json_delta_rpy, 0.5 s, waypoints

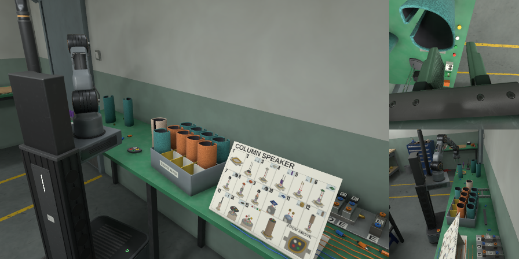R 356 356 252, 0 0 -100, -100 -4 0, 34. Base. Camera -811 -1060 707, 83 43 -36, 47 -88 2

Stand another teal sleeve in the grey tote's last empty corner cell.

{"arm": {"position": {"x": 0.7, "y": -11.1, "z": -68.0}, "rotation": {"roll": 0.0, "pitch": 0.0, "yaw": -0.7}, "grip": 0.00}}
